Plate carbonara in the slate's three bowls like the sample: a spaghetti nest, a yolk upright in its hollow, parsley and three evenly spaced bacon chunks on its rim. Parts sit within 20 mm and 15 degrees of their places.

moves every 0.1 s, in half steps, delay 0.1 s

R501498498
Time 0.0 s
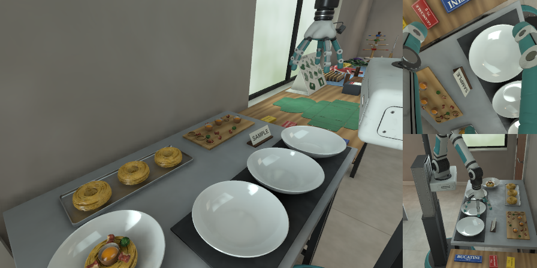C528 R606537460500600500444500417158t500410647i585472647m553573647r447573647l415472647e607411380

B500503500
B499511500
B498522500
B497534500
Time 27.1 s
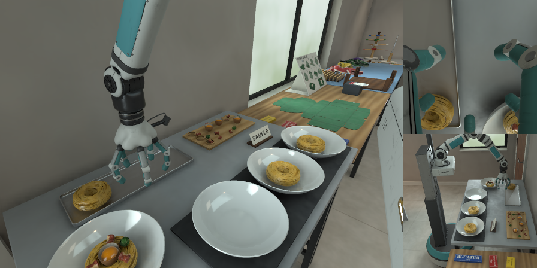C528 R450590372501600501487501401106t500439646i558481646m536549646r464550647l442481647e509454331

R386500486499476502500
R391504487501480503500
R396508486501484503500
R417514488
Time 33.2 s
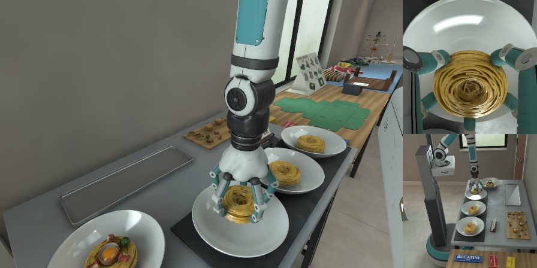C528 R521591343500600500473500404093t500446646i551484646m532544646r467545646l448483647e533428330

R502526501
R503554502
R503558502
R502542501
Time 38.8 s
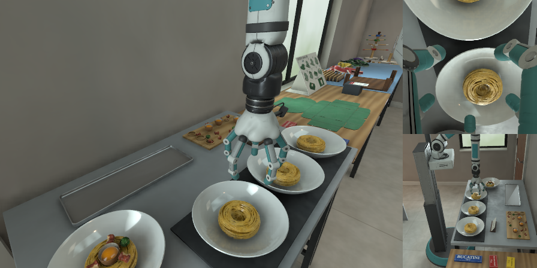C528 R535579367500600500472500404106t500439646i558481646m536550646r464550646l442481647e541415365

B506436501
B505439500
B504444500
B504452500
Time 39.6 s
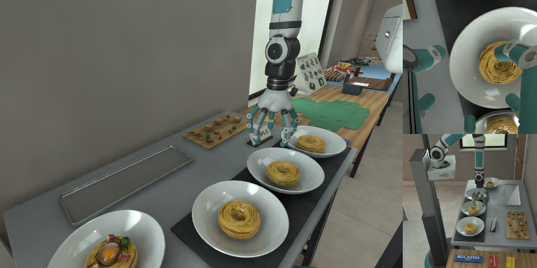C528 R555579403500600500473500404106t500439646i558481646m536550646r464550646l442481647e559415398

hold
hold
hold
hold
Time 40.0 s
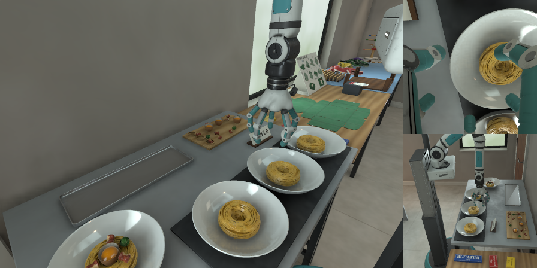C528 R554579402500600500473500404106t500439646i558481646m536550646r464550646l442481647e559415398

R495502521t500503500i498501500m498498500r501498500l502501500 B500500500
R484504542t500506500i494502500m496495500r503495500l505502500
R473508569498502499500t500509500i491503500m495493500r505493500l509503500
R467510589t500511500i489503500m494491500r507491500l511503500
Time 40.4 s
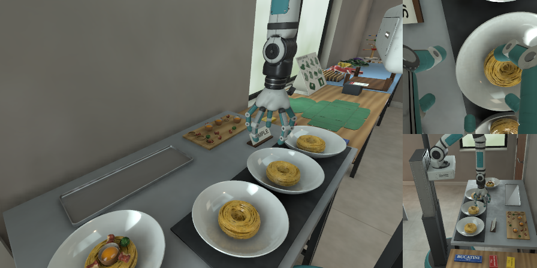C528 R553580407500600500473500404102t500442646i556482646m535548646r465548646l444482647e560416400

R461512604500504500500t500511500i489504500m493491500r507490500l511503500
R458512609502504501500t500511500i489504500m493490500r507490500l511503500
R457512611502504501500t500511500i489504500m493491500r507490500l511504500
R457512611500504500500t500512500i489503500m493490500r507491500l512504500
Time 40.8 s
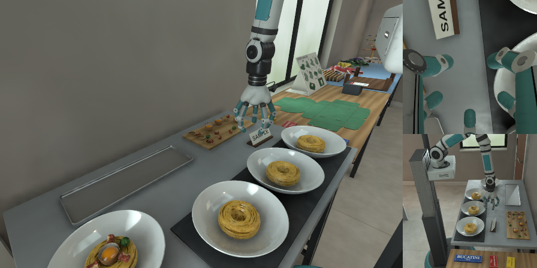C528 R543583431500600500470500405074t500456646i543486646m527537647r473536647l457486647e561424408

R458512609500506500500t500507500i493502500m495493500l508503500
R456512608502506501500t500503499i495501499m497496499r503496499l505502499
R456512608502504501500t500501500i499500500m499500500r500499500l501500500
R458512609502504501500t500502500i497501500m498498500r502498500l503501500
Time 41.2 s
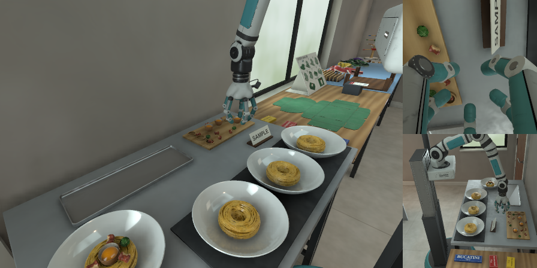C528 R533586454500600499466499406055t500465646i534489646m521529646r479529646l467489646e561436415

R458512609502504501500t500501500i498501500m499498500r501499500l502501500
R457514606502504501500t500502500i496502499m497496499r503496499l505502499
R461518597502504501500i499501500m499499500r501499500l501500500
R466522583i498501499m499498499r501498499l503501499
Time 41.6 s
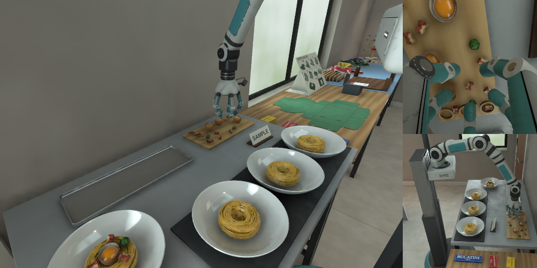C528 R525589474500600499464499407052t500466646i532490646m520527646r480528646l469490646e561448420

R474524560502502501500t500503499i496501499m498497499r502497499l504501499
R484524538t500500501i500499500m500500501r500500501l501500500
R493514517t500502499i497501499m498498499r502498499l503501499
Rt500499501i502499501m501501501r499501501l497499501
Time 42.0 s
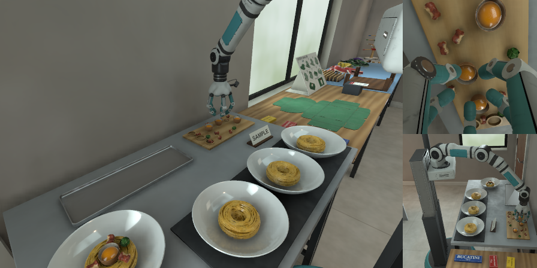C528 R519595489500600499463499407047t500468646i529490645m518526646r482526646l472491646e561467422

hold
hold
Ri501500501
hold
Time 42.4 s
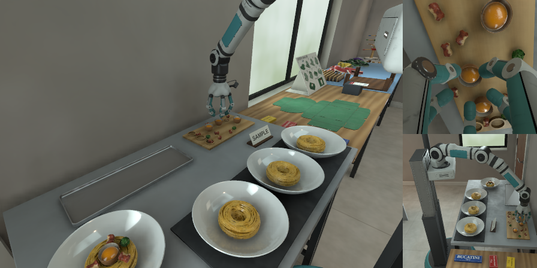C528 R519595489500600500463500407048t500468647i531490647m519526646r481526646l469490646e561467422

hold
R499496497
hold
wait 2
R502514497
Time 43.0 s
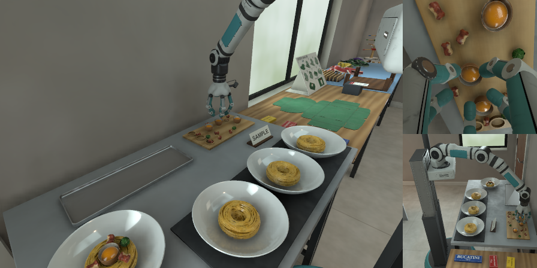C528 R519595489500600500463500407048t500468647i531490647m519526646r481526646l469490646e561467422

R501530496
R501538496
R501532498
R502522497
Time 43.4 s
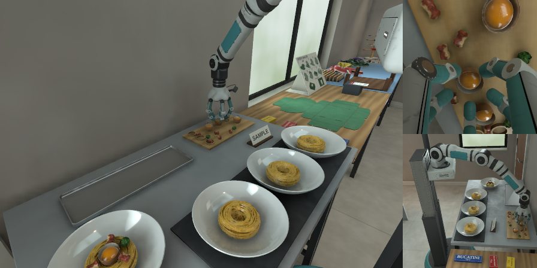C528 R519602488500600499463499407048t500468647i531490647m519526646r481526646l469490646e561474422

R501514498
R501506498
hold
hold
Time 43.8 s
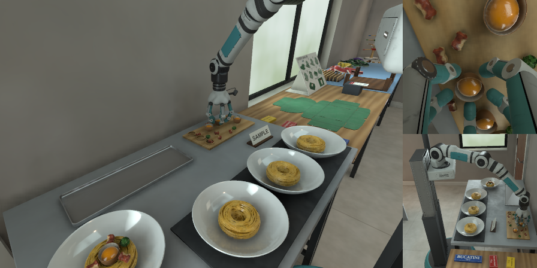C528 R519604488500600500463500407048t500468647i531490647m519526646r481526646l469490646e561476422

Rt500502500i498501500m499499500r501499500l501500500
Rt500506500i495502500m497496500r503497500l504501500
hold
Rt500506500i495501500m497496500r503496500l504502500
Rt500506500i495501500m497496500r502496500l504502500
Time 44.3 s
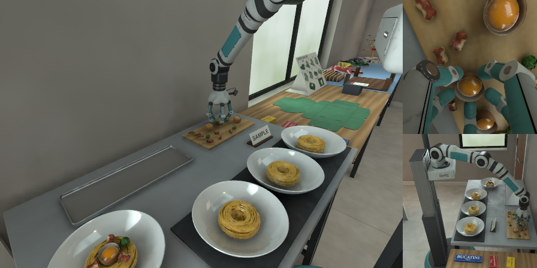C528 R519604488500600500463500407039t500473647i527492647m516522646r484523646l473491646e561476422

Rt500506500i495501500m497496500r502496500l504502500
Rt500500499i495502500m500500499r499500500l505501500
Rt500504498i497501499m498497499r502497499l503500499
R501496498t500506497i495502497m496495497r504495497l505501497
R501476498t500506498i495501497
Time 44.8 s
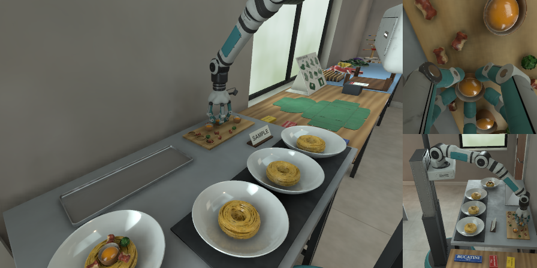C528 R519604488500600500463500407037t500475647i524492647m516522647r484522647l475492647e561476422

R505452496l504501498
R515436488m497495498
R532436478500504500500
R553448464500508500500
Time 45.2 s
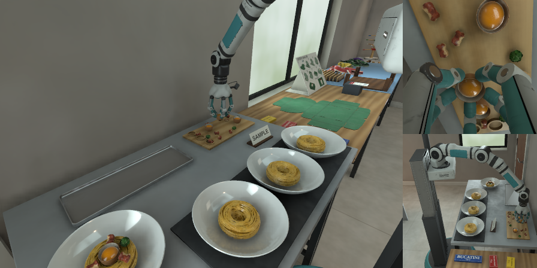C528 R521595487500600500462500407036t500476647i524492647m515522647r484522647l475492646e561466422

R574462451500512500500
R589478439498516499500
R597488435498518499500
R599496432498518499500
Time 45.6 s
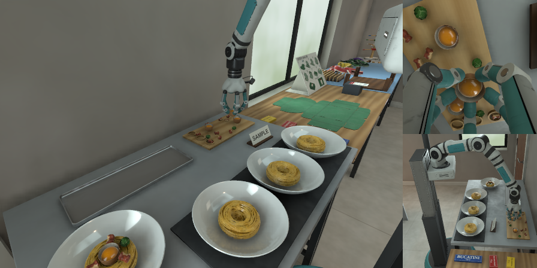C528 R537588477500600500453500412036t500476647i524492647m515522647r484522647l475492646e566446422

R598498433500518500500
R598498433500520500500
R598498433498520499500
R598498433498518499500
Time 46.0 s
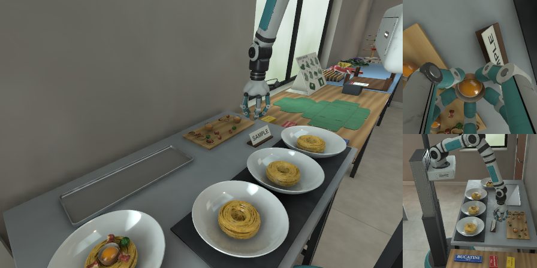C528 R558587463499600500441500419036t500476647i524492647m516521647r484522647l475492646e575434422

R599500432498518499500
R599500432500518500500
R598498433501518498500
R598498433499518497500
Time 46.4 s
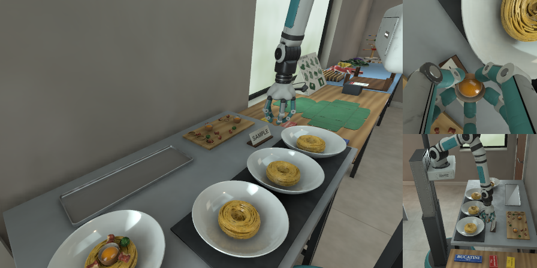C528 R581588447499600500430500429036t500476647i524492647m516521647r484522647l475492646e588426422

R595500434498518499500
R591506436500516500500i495502498l504502499
R584512443500512500500
R562518458500506500500
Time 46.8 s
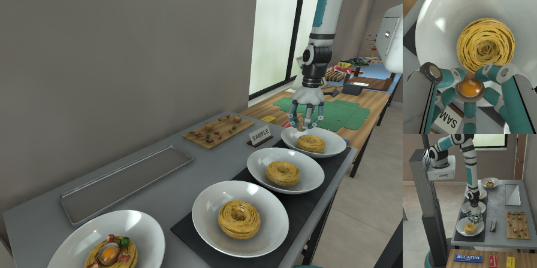C528 R600589434500600500422500437036t500476647i524492647m516522647r484522647l475492647e601425424

R538520472
R516512487
hold
hold
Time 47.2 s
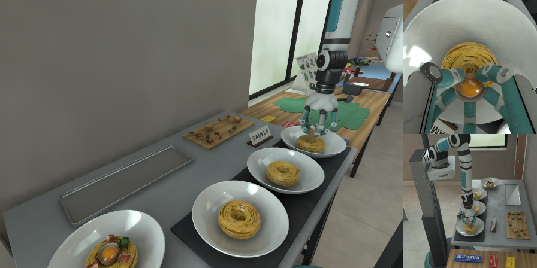C528 R605592431500600500422500438036t500476647i524492647m516522647r484522647l475493647e606427426

hold
R500518500
R500536500
R501536498
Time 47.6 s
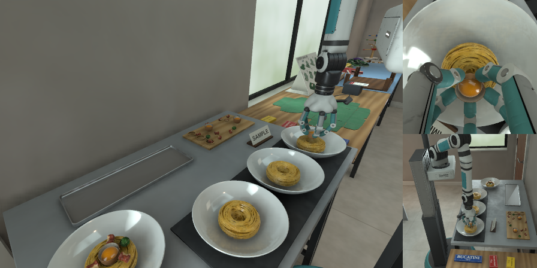C528 R605595431500600500422500438036t500476647i524492647m516522647r484522647l475493647e606429426

R501522498
R501510498
hold
hold
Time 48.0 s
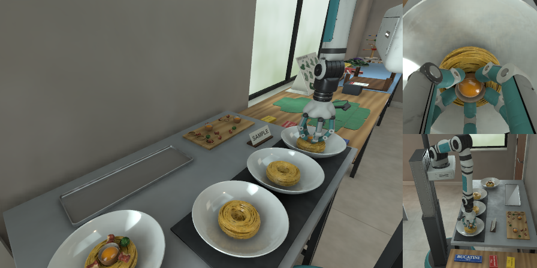C528 R605599431500600500422500438036t500476647i524492647m516522647r484522647l475493647e606434429

hold
Rt500502499i498501499m498498499r502498499l502501499
Rt500499500i499500500m500499500r500499500l501500500
Ri501500500m500501500r500501500l499500500
Rt500499500m501501500r499501500
Rt500499500i501500500l499500500
Rt500499500i501499500m501501500r499501500l498499500
Rt500495500i505498500m503504500r497504500l495498500
Rt500494500
Rm502503500r498503500l497499500
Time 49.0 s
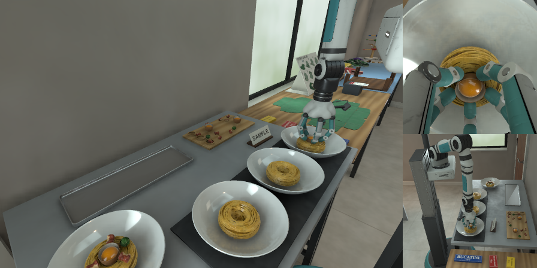C528 R605599431500600500422500438042t500473647i526491647m517524647r483524647l472492647e606434429

Rm500501500r499500500l499499500
Rr500499500
hold
R499486497
R499464497
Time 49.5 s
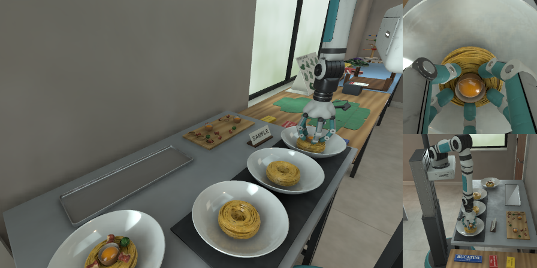C528 R605599431500600500422500438049t500468647i530490647m519527647r481526647l470490647e606434429

R488456511
R465464534500498500500
R441478559500494500500
R424490574500488500500
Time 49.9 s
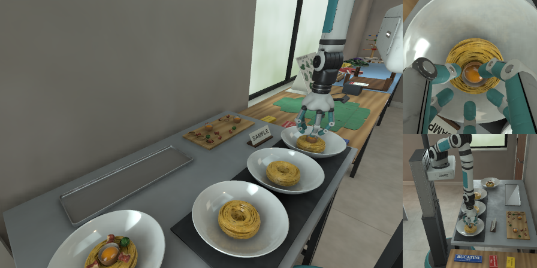C528 R601591436500600500422500437049t500468647i530490647m519527647r481526647l470490647e600427425

R415496583500482500500
R411498585500480500500
R414498584499480502500
R414498584499482502500
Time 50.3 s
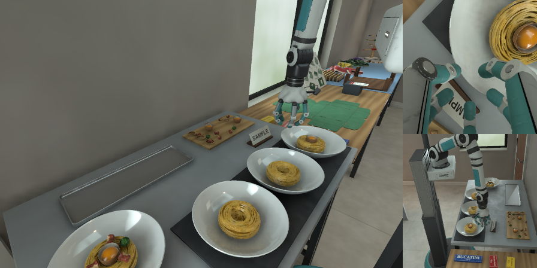C528 R582591454500600500431500428049t500468647i530490647m519527647r481526647l470490647e588431425

R415498583502482501500
R415498583502482501500
R415498583502480501500
R414500584502480501500
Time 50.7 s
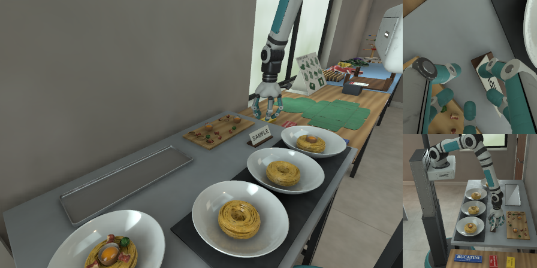C528 R566591470500600500440500420049t500468647i530490647m519527647r481526647l470490647e581437426

R418502582502482501500
R421508577500486500500
R436514563502490501500
R458520541502494501500
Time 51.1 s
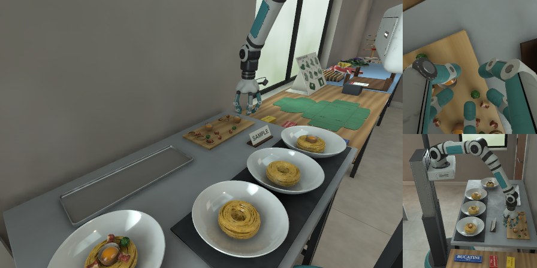C528 R549592487501600499451500413049t500468647i530490647m519527647r481526647l470490647e574451427

R478516522
R493508507
hold
hold
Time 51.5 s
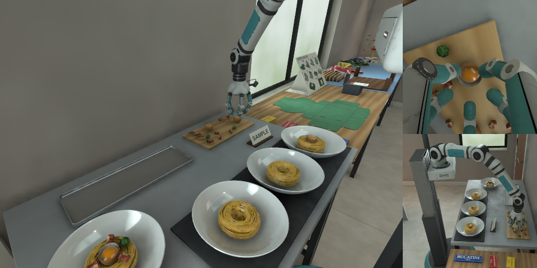C528 R542595493500600499453500412049t500468647i530490647m519527647r481526647l470490647e572460428

hold
R501512498
R501526498
R502532497
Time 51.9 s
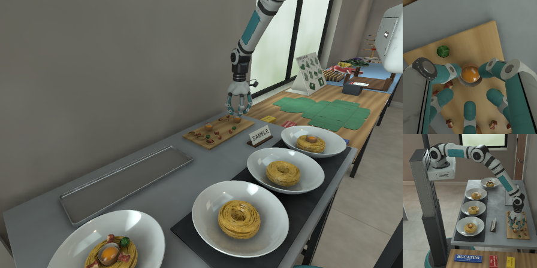C528 R542596494500600500453500412049t500468647i530490647m519527647r481526647l470490647e572461428

R501528498
R502522497
R502516497
R501506498
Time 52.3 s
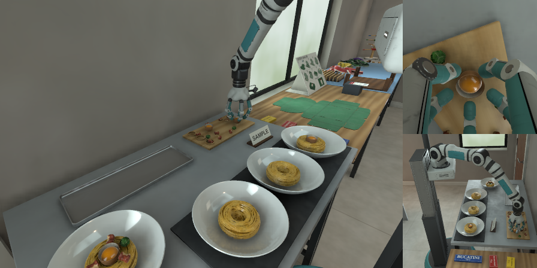C528 R542603493500600500453500412049t500468647i530490647m519527647r481526647l470490647e572468428

hold
R499498497
hold
hold
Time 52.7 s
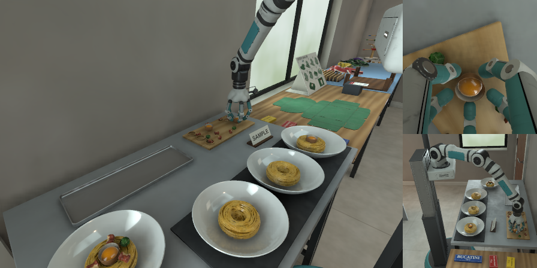C528 R542604493500600500453500412049t500468647i530490647m519527647r481526647l470490647e572469428

R501498498
Rt500505500i496501500m498496500r502497500l504501500
Rt500507500i494502500m497495500r503496500l505502500
Rr503496500l505502500
Rt500507500i494502500m497495500r503496500l506502500
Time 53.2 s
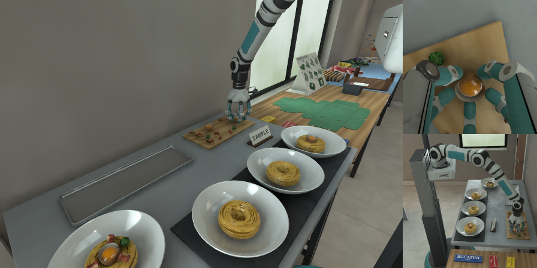C528 R542604493500600500453500412039t500473647i526492647m516523647r483523647l473491647e572469428

Rt500507500i494502500m497495500r503496500l506502500
Rt500502499i498501499m499499499r501499499l503501499
Rt500505497i494502497m496494497r504495497l505502497
hold
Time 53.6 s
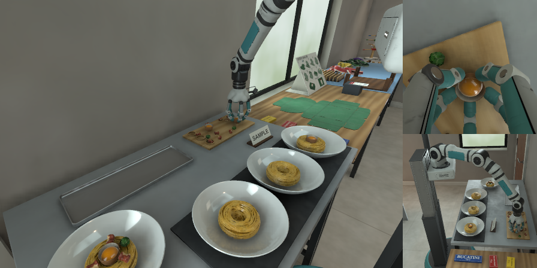C528 R542604493500600500453500412037t500475648i524492647m516522647r484522647l475492647e572469428

R501484498
R501462498m496495497l505501498
R503442488
R506434470500498500500
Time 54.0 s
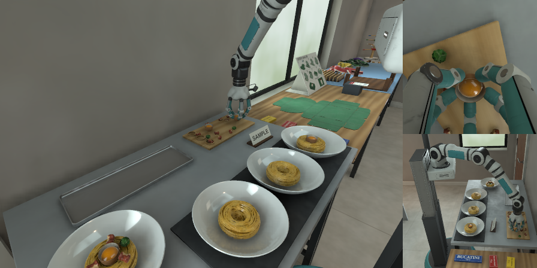C528 R543598493500600500453500412036t500476647i524493647m515522647r484522647l476492647e572461428

R512438443500494500500
R518454413500488500500
R522472392500484500500
R523486383498482499500
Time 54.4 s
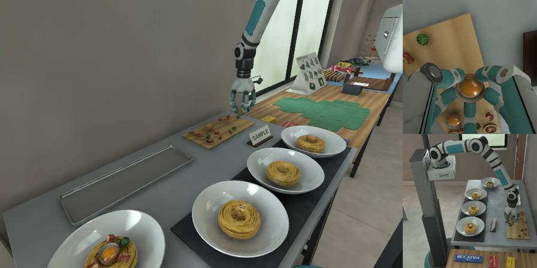C528 R545588480500600501459500409036t500476647i524493647m515522647r484522647l476492647e572446425

R524494379498482499500
R524498379497482501500
R524498379499482502500
R526498380500482500500
